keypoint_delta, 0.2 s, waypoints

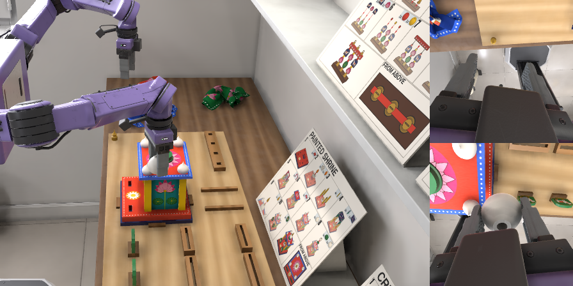R -105 782 1234, 0 100 0, 40 0 -92, 56. L -252 713 1713, 0 100 0, -10 0 -99, 70. Base. Camera 1012, 3 50 87, 100 -6 0

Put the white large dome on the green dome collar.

R502468571505500491497500510 L500500500 B500500500
